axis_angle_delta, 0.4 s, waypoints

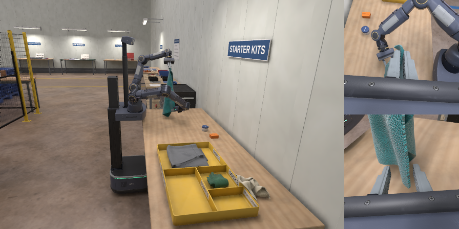R 476 -71 939, -42 80 -42, 89 46 0, 40. L 435 2 1385, 0 -74 -67, -100 0 0, 6. Base. Camera 85 -2273 1594, 16 94 -30, 99 -16 2

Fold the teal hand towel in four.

right position: 0.0 0.0 0.0; rotation: 0.20 0.98 0.10 0.1; gripper: 2.6
left position: 0.0 0.0 0.0; gripper: 0.7
base: 0.0 0.0 0.0
